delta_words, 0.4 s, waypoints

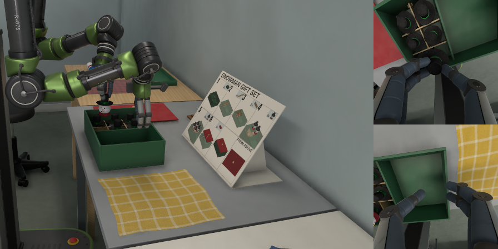R -110 483 1217, 3 100 1, 33 0 -94, 37, tips 0 -28 145, 12 27 147, -12 26 147. L -260 456 1378, 0 100 2, -10 2 -99, 18, tips 0 18 145, 12 -18 147, -12 -17 146. Base. Camera 636, 3 37 93, 100 -8 0

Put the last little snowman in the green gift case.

R right 0 open 1t500500500i500500500m500500500 L left 13 down 44 near 16 tipnear 1 cw 3 close 15t500492497i500507498m500507497 B500500500
